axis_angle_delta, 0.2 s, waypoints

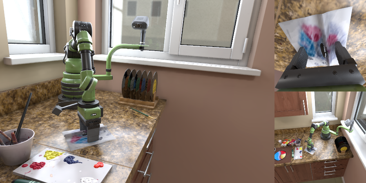R 355 -17 14, 0 0 -100, -100 -9 0, 76. Camera 934 -152 332, -84 47 -26, 47 88 6

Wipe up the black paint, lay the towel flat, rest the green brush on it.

position: -1.6 -1.5 -0.2; rotation: 0.00 0.00 1.00 11.5; gripper: 7.6
